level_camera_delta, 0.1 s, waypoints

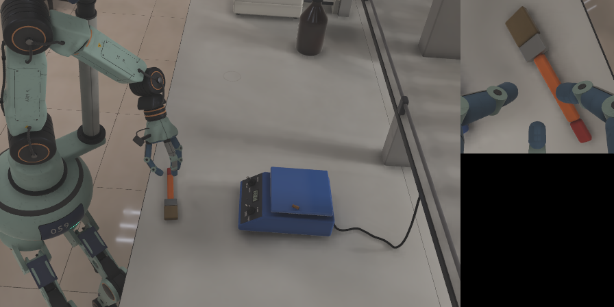R -119 1019 1025, 25 86 -43, -43 50 75, 42, tips 0 -29 147, 25 15 146, -25 15 146. Camera 1091, 3 68 73, 100 -5 0

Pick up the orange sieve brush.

R500504496500500500499t500500500i499499500m501499500
